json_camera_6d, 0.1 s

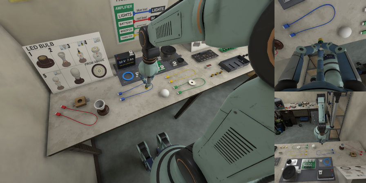R 53 -51 566, 1 57 82, 91 33 -24, 7, tips 0 -9 146, 11 6 146, -11 7 146. Base. Head -23 56. Camera 587, 0 -56 -83
{"arm": {"position": [0.053, -0.051, 0.566], "rotation": [0.412, -0.754, 0.512, 0.911, 0.334, -0.242], "gripper": 0.007, "thumb": [0.000, -0.009, 0.146], "index": [0.011, 0.006, 0.146], "middle": [-0.011, 0.007, 0.146]}, "base": [0.000, 0.000, 0.000], "head": [-0.401, 0.971]}

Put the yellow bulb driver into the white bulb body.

{"arm": {"position": [0.003, -0.039, 0.550], "rotation": [0.307, -0.785, 0.538, 0.952, 0.252, -0.176], "gripper": 0.000, "thumb": [0.000, -0.001, 0.142], "index": [0.001, 0.000, 0.140], "middle": [0.000, -0.001, 0.140]}, "base": [0.000, 0.000, 0.000], "head": [-0.400, 0.971]}
